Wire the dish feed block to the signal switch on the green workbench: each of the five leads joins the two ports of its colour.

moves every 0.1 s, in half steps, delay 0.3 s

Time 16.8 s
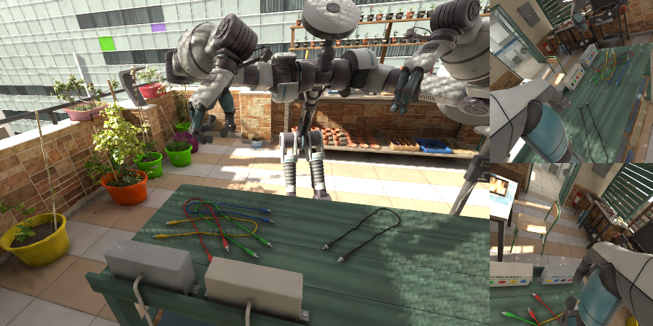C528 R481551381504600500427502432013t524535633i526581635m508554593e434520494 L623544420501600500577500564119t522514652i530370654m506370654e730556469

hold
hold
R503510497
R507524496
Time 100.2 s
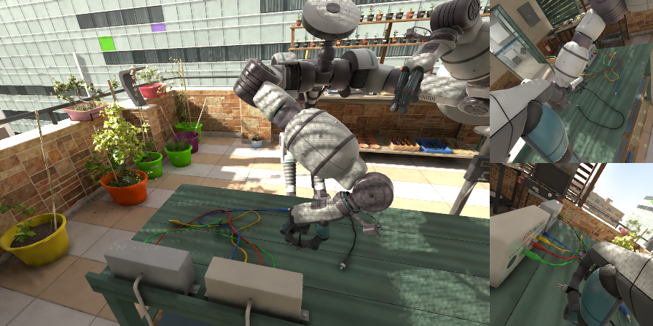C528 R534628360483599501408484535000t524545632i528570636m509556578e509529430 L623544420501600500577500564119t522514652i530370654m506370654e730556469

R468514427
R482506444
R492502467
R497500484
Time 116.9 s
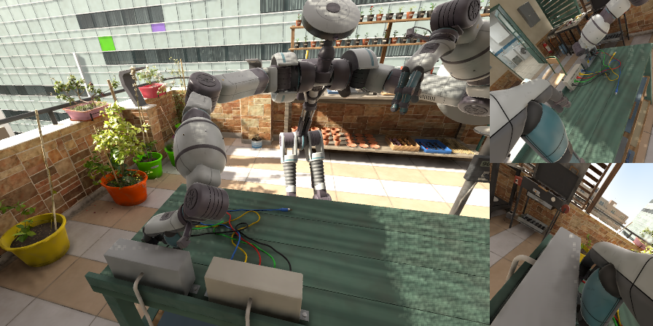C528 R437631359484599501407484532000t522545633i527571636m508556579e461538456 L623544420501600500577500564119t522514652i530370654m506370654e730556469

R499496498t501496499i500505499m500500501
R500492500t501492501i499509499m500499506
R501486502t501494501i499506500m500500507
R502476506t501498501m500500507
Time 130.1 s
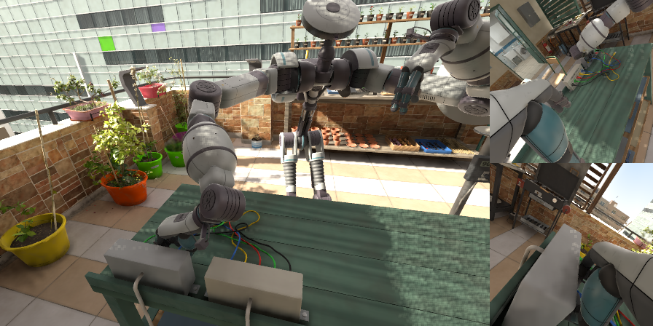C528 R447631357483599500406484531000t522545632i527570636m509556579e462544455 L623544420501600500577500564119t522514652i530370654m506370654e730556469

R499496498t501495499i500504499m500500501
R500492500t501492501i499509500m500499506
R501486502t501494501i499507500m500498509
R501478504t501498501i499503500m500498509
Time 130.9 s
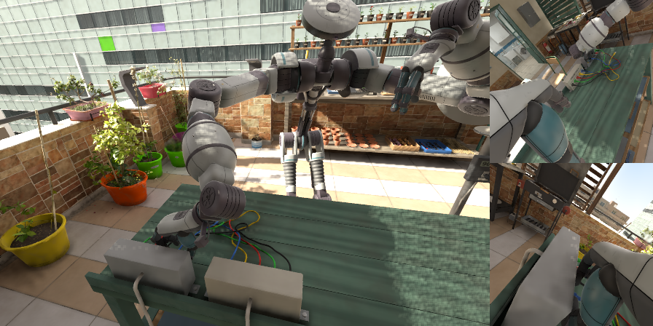C528 R447627357483599500406484531009t524537633i526580635m509554589e461542456 L623544420501600500577500564119t522514652i530370654m506370654e730556469

R496414546499564493500e508464493
R489428555499570493500e506458498
R482450567499574493500e500454506
R477470574499574493500e492454515
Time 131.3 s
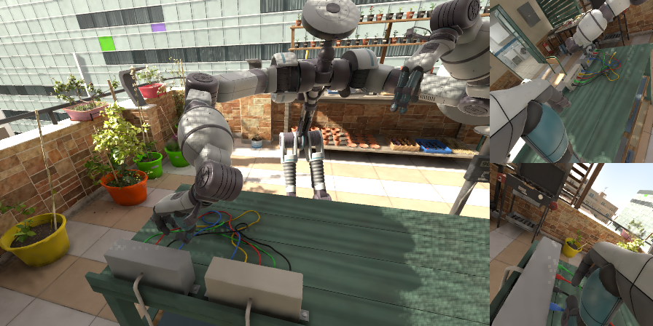C528 R447613362485599502413486547009t524537633i526580635m509554592e460537457 L623544420501600500577500564119t522514652i530370654m506370654e730556469

R475490578496576493500e481460524
R475510581496576493500e470482532
R475530575495576494500e461506540
R477548568495574494500
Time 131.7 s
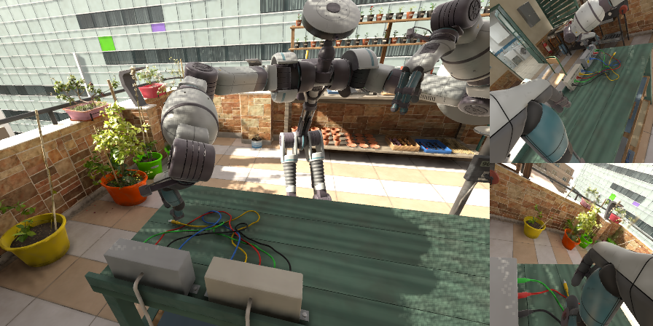C528 R444602376493600505450492586009t524537633i526580635m509554592e458526460 L623544420500600500577500564119t522514652i530370654m506370654e730556469

R481568557495570497500
R486582544495564497500
R492580531495552497500
R496568520496538498500
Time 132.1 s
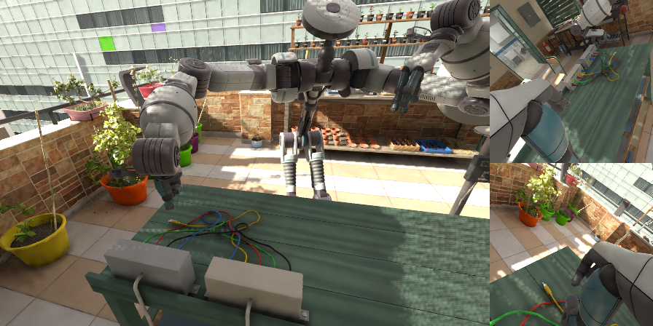C528 R441607389498600503493497600009t524537633i526579635m509554592e451527467 L623544420500600500577500564119t522514652i530370654m506370654e730556469

R498550513499520498500
R498532507
R500516503
hold
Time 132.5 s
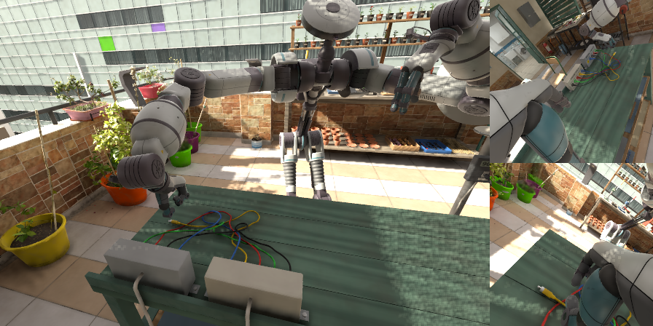C528 R438623396500600500532500595009t524537633i526579635m509554592e446536473 L623544420501600500577500564119t522514652i530370654m506370654e730556469

hold
hold
R492514507500502500500
R485528513500504500500
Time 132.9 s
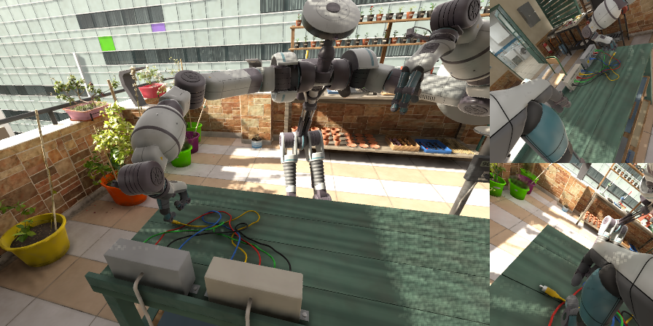C528 R438626396501600500532500595009t524537633i526579635m509554592e446537473 L623544420501600500577500564119t522514652i530370654m506370654e730556469

R476550521500508500500
R475562520497508500500e494520508
R481562514497506500500e500518500
R491546508
R498526501500502500500
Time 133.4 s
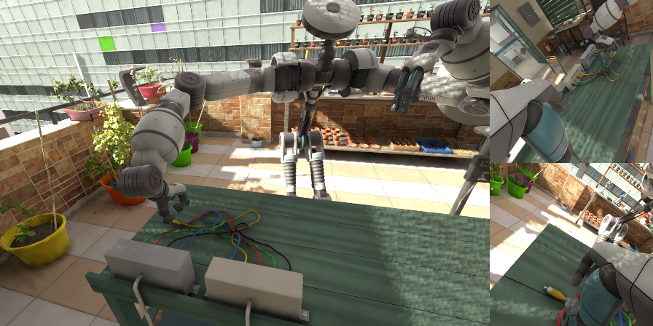C528 R435633399501600500536500593009t524537633i526579635m509554592e445541474 L623544420501600500577500564119t522514652i530370654m506370654e730556469

R501516502
hold
hold
hold
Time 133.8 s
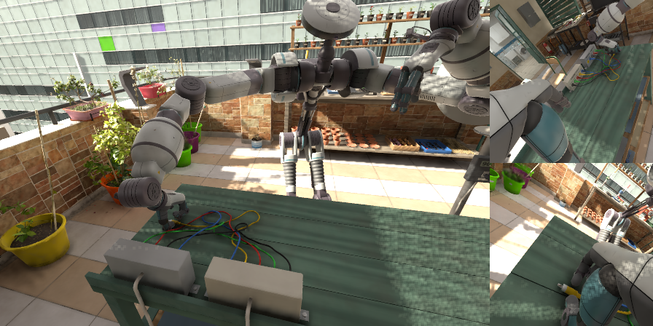C528 R433642401501600499538500592009t524537633i526579635m509554592e446543473 L623544420501600500577500564119t522514652i530370654m506370654e730556469

Rt500503500i500497500
Rt500504500i501496500
R499502498i501496500
Rt500503500i501496500
Ri500496500
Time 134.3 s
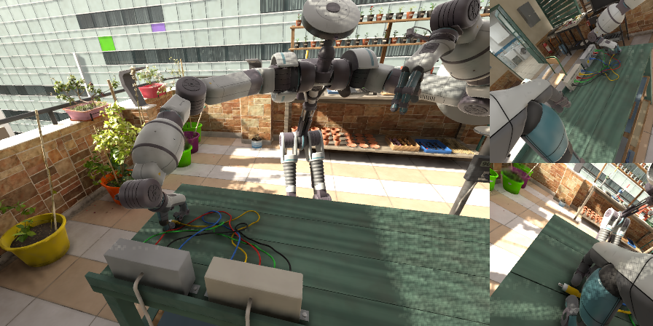C528 R434642401501600499538501592008t524538633i526579635m509554592e445543473 L623544420501600500577500564119t522514652i530370654m506370654e730556469

Rt500503500i500496501
Rt500503500i500499501
Rt500503498i500497498
R500502500t502513493i502488493m500500497
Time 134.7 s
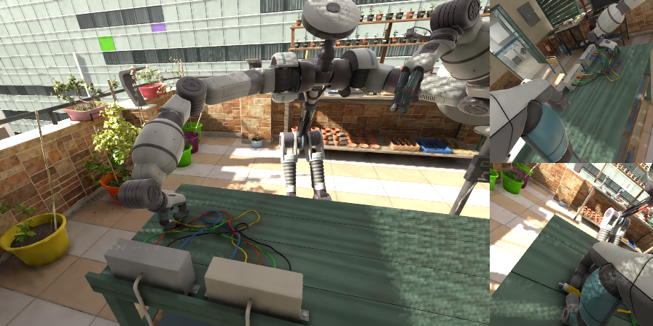C528 R433642400501600499538501592001t524542633i527573635m509554592e446543473 L623544420501600500577500564119t522514652i530370654m506370654e730556469

Rt503521487i504480487m500499496
Rt504523487i505479487m500500496
Rt504523488i505478487m500500496
Rm500500496
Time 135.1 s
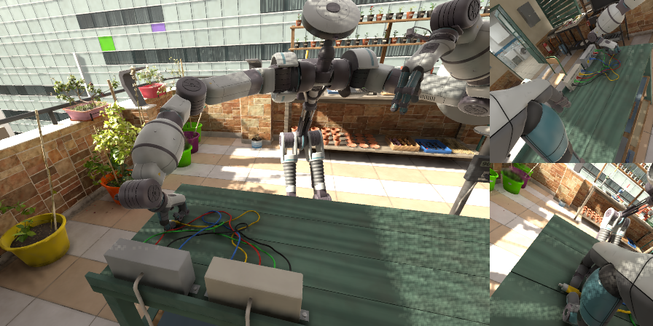C528 R433642400501600499538501592000t524544632i527571634m509554592e446543473 L623544420501600500577500564119t522514652i530370654m506370654e730556469

Ri505478486m500500496
Rm500500496
hold
R500498500m500500496
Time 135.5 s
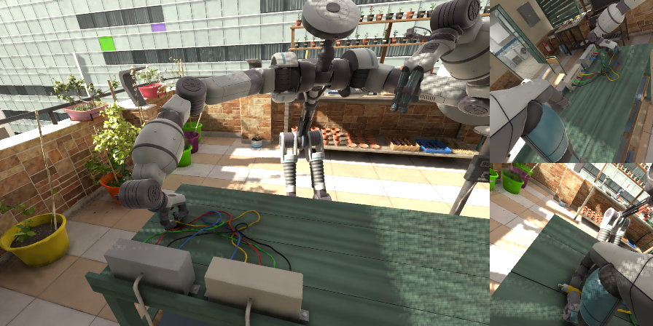C528 R433642401501600499538501592000t524545632i527570635m509554586e446543473 L623544420501600500577500564119t522514652i530370654m506370654e730556469

R500494500
R500488500
R502476499500498500500m500502498
R503454497500492500500
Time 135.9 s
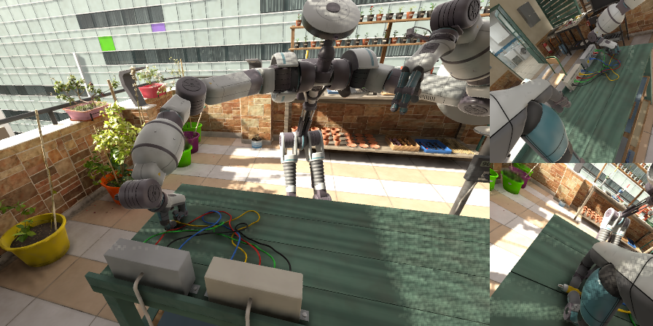C528 R433642401501600499538501592000t524546632i527570635m509554582e446543473 L623544420501600500577500564119t522514652i530370654m506370654e730556469

R506430495503482500500
R512414492506464500500
R522412489507448502500
R531418484507440502500e509452492
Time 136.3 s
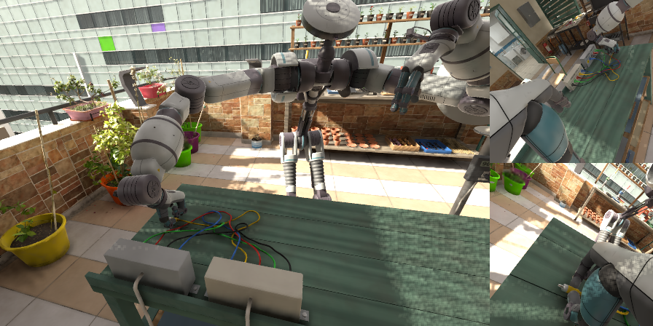C528 R434635400501600499535501594000t524546632i527570635m509556579e444539475 L623544420501600500577500564119t522514652i530370654m506370654e730556469

R540430478508436503500
R550446475508436503500
R559462470508434503500
R564480467507436505500
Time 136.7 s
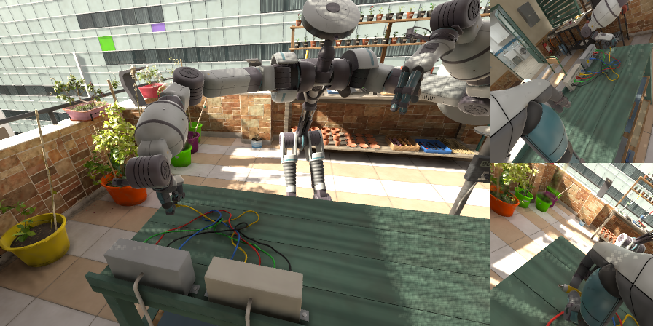C528 R438618398500600502500498600000t524546632i527570635m509556578e445530473 L623544420501600500577500564119t522514652i530370654m506370654e730556469

R567494467505436506500e527474471
R569506466505436506500
R566518463505434506500
R561536460504436507500
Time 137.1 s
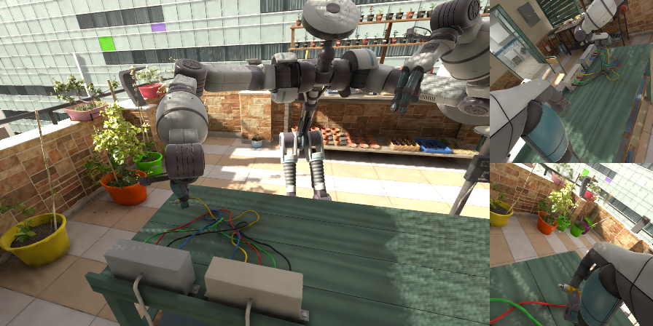C528 R450611392494600506456492589000t524546632i527570635m509556578e450525469 L623544420501600500577499564119t522514652i530370654m506370654e730556469

R554550458501438507500
R539560463500446506500
R525562470500456503500
R513550478498472501500
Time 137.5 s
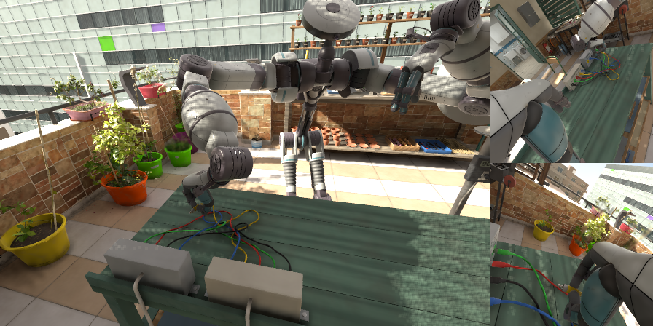C528 R462616385486599505422486560000t523546632i527570635m509556578e456524462 L623544420501600500577499564119t522514652i530370654m506370654e730556469

R505534488498484501500
R502516493497492500500
R499506498
Re500496500
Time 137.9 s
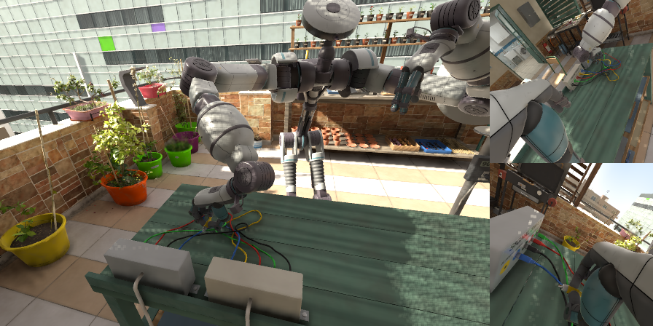C528 R467627379483599501408484537000t523546632i527570635m509556578e459527459 L623544420501600500577500564119t522514652i530370654m506370654e730556469

hold
hold
hold
R490502485
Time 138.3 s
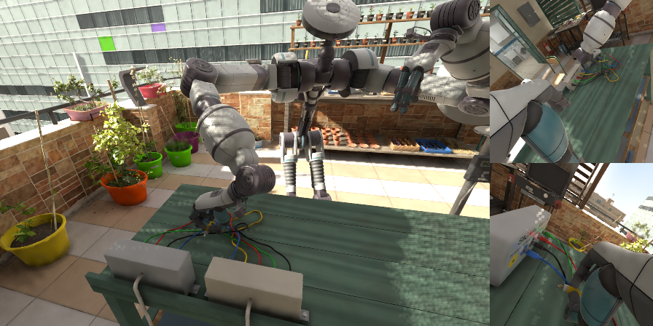C528 R467628378483599500408484535000t523546632i527570635m509556578e459526459 L623544420501600500577500564119t522514652i530370654m506370654e730556469

R478506469e506518492
R464510441498502501500i505478484e517536480
R455516422
R463514421498502501500
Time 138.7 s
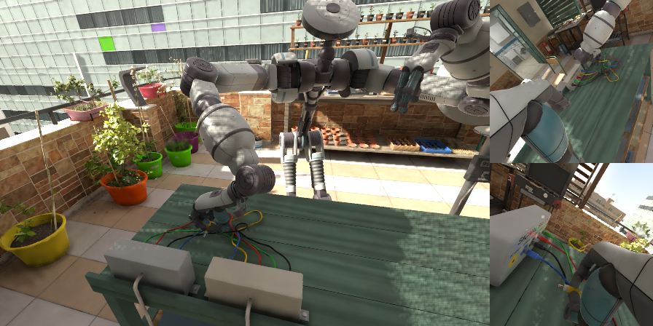C528 R466628376483599500408484535000t523546632i527570635m509556578e459528458 L623544420501600500577500564119t522514652i530370654m506370654e730556469

R476510433
R488502460
R494500478
hold
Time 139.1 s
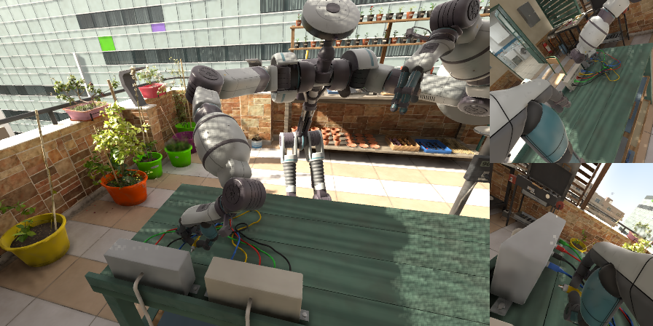C528 R459631362483599501408484536000t523546632i528570635m509556578e467534451 L623544420501600500577499564119t522514652i530370654m506370654e730556469

hold
hold
hold
hold
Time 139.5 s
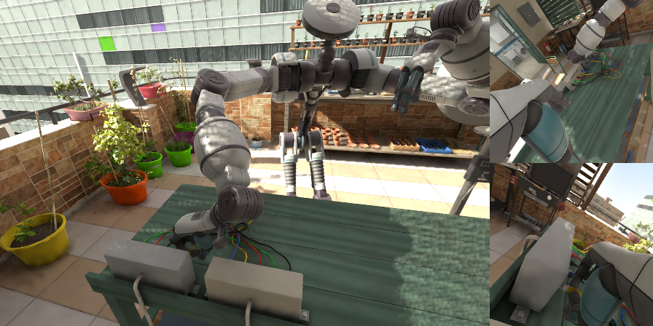C528 R457631358483598500408484536000t523546632i528570635m509556578e469535450 L623544420501600500577500564119t522514652i530370654m506370654e730556469

R500500494
R498502489
R498502486t506522489
R497502484
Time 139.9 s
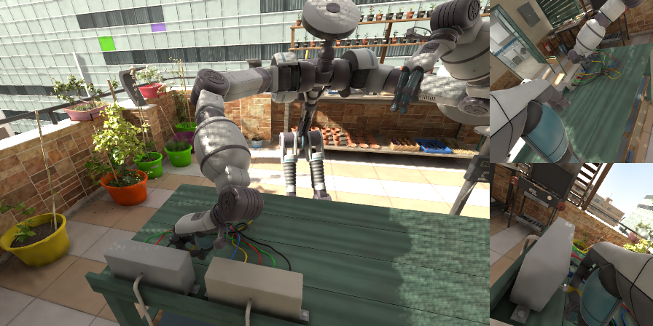C528 R457631358482598500408484536000t523546632i528570635m509556578e469535450 L623544420501600500577500564119t522514652i530370654m506370654e730556469

R498500483
R500500479
R500500476
R502500472
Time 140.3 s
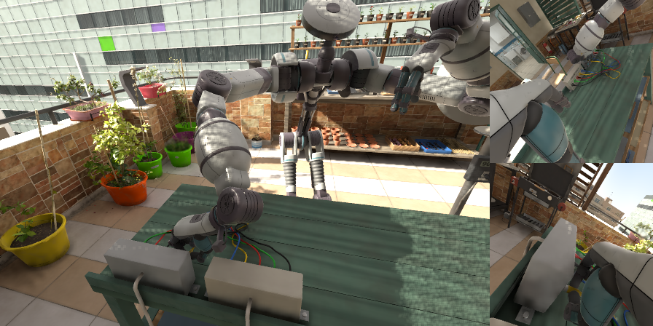C528 R457631356482598500408484536000t524546632i527570635m509556578e471536448 L623544420501600500577500564119t522514652i530370654m506370654e730556469

R501502477
Rt506522487i505478485
R501500483
hold
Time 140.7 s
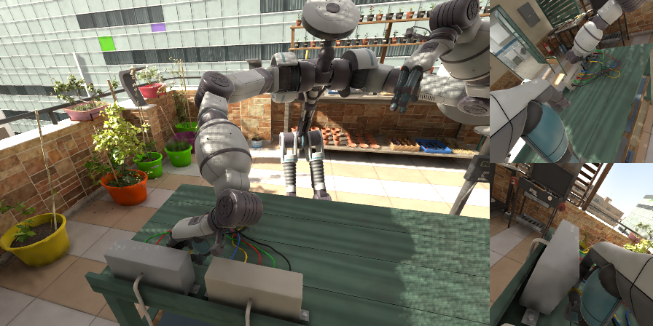C528 R457631354482598500408484537000t522547632i527571635m509556578e473538446 L623544421501600500577500564119t522514652i530370654m506370654e729556469

hold
R500500494
R500500506
R501500507
hold
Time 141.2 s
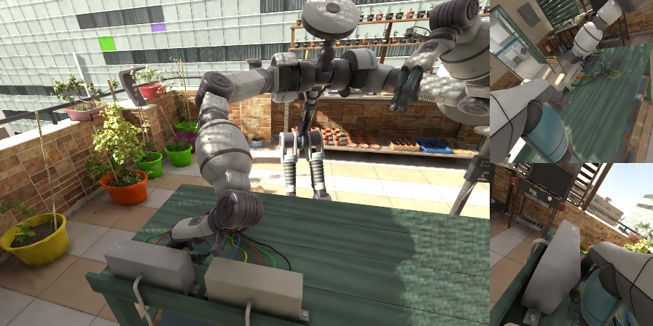C528 R457631353482598499409484537000t521547632i527571635m509556578e473538446 L623544421501600500577500564119t522514652i530370654m506370654e730556469

hold
R501500502
hold
Rt502511494i502488493
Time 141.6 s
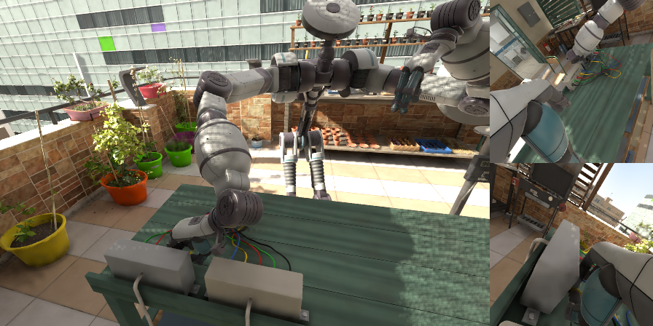C528 R457631354482598499408484536000t523546632i527571635m509556578e471537447 L623544420501600500577499564119t522514652i530370654m506370654e730556469

R500500500t499500500i500499500
Rt500499500i500501500
R500498500
R499498498t501500499
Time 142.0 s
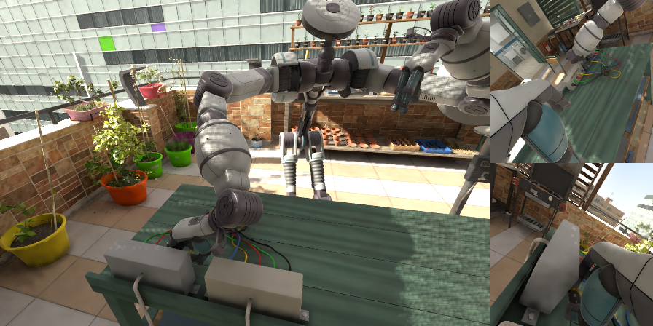C528 R457631354482598500408484536000t522545632i527571635m509556578e472537447 L623544420501600500577500564119t522514652i530370654m506370654e730556469

Rt501500499i500501499
R499496498t500496500i499505500m500500501
R500494500t501492501i499508500m500499506
R501486504t501493501i499505500m500498509
R502476509t502497501i500502500m500498509
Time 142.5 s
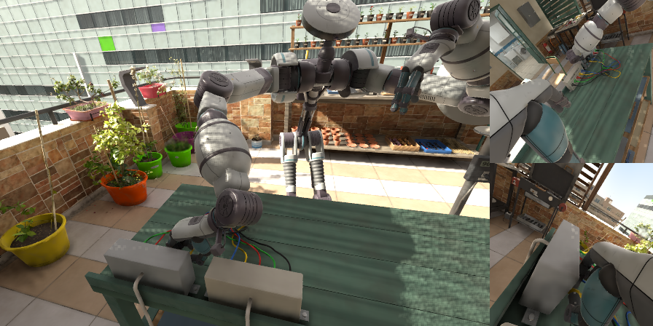C528 R457631354482598500408484536001t523544632i527573635m509556578e472537447 L623544420501600500577500564119t522514652i530370654m506370654e730556469

R505456514m500500507
R510434526m500501505
R514412541e461442537
R517398559m500500502e450436552
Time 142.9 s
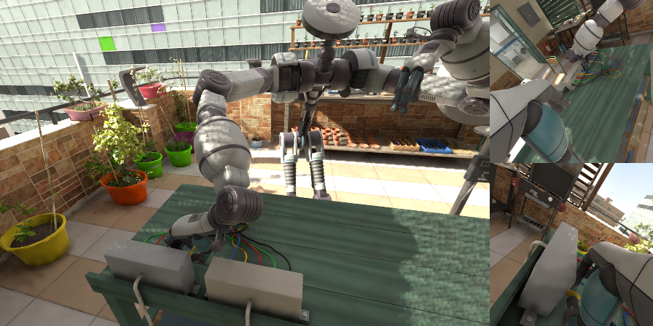C528 R457627355482598499408484536009t524537633i526579635m509553588e469534449 L623544420501600500577500564119t522514652i530370654m506370654e730556469

R519396574e445440559
R521400585e441450566
R523414586e448462565
R520422578e455470558
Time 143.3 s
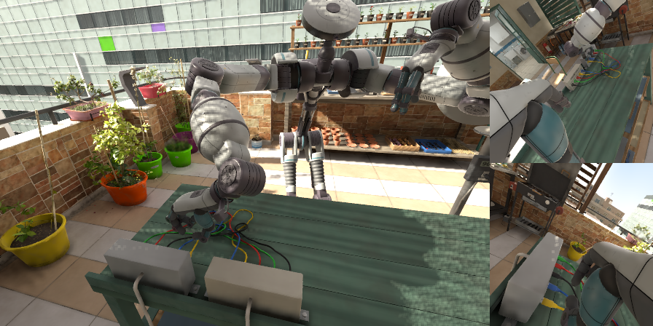C528 R460609364482598499408484536009t525537633i526579635m509554592e460522459 L623544420500600500577500564119t522514652i530370654m506370654e730556469

R516442563e467480545
R511458543e480488528
R507476523e492492512
Re498494504
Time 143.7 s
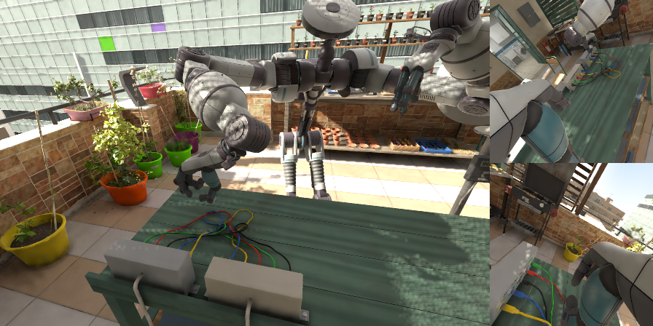C528 R463594379482598498408484536009t525537633i526579635m509554592e452516469 L623544420500600500577500564119t522514652i530370654m506370654e730556469

hold
hold
hold
hold
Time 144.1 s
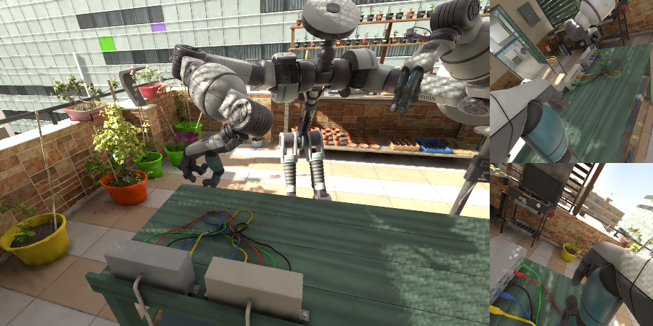C528 R465588385482598499408484536009t525537633i526579635m509554592e449514473 L623544420501600500577500564119t522514652i530370654m506370654e730556469

hold
hold
hold
hold
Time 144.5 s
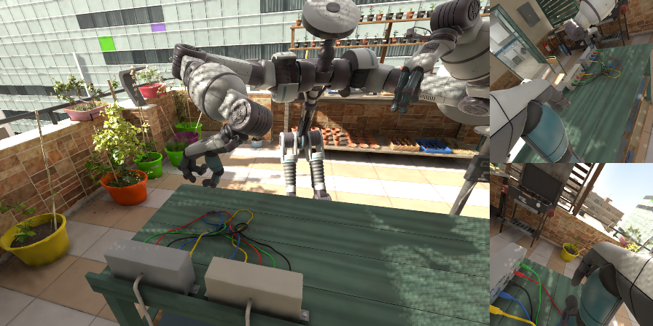C528 R465588385482598499408484536009t525537633i526579635m509554592e449514473 L623544420501600500577500564119t522514652i530370654m506370654e730556469

hold
hold
hold
hold
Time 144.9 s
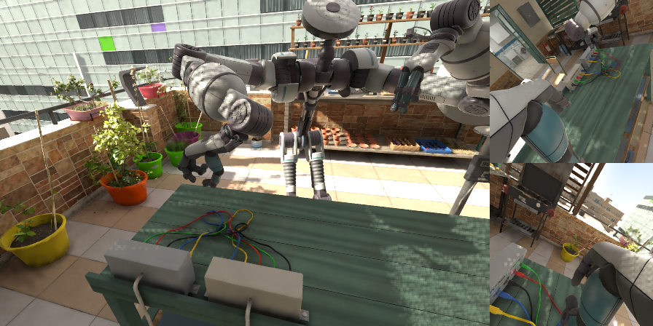C528 R465588385482598499408484536009t525537633i526579635m509554592e449514473 L623544420501600500577500564119t522514652i530370654m506370654e730556469

hold
hold
hold
hold
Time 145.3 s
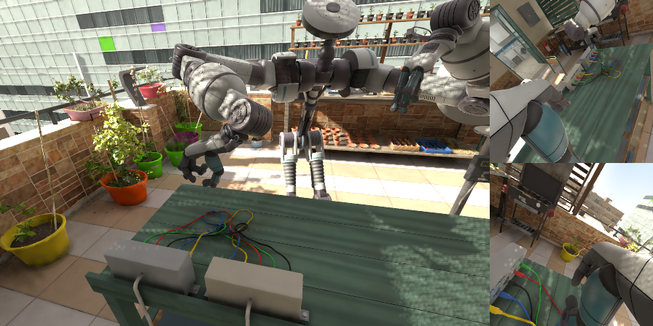C528 R465588385482598499408484536009t525537633i526579635m509554592e449514473 L623544420501600500577500564119t522514652i530370654m506370654e730556469

done
